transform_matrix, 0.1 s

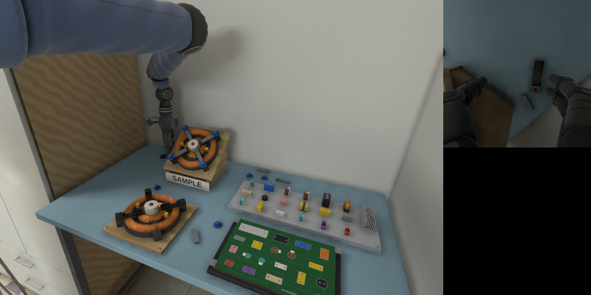R 840 70 55, -8 -7 -99, 72 68 -11, 120, tips 0 -72 176, 15 70 178, -15 71 178. Base. Camera 87 -697 583, 76 48 -44, 54 -84 1
matrix: -0.686 0.724 -0.078 0.840 0.728 0.682 -0.073 0.070 0.000 -0.107 -0.994 0.055; gripper: 0.120; thumb: 0.000 -0.072 0.176; index: 0.015 0.070 0.178; middle: -0.015 0.071 0.178
base: 0.000 0.000 0.000

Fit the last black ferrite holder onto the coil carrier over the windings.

matrix: -0.687 0.722 -0.079 0.839 0.727 0.683 -0.072 0.070 0.002 -0.107 -0.994 0.057; gripper: 0.100; thumb: 0.000 -0.059 0.176; index: 0.015 0.059 0.178; middle: -0.015 0.060 0.178
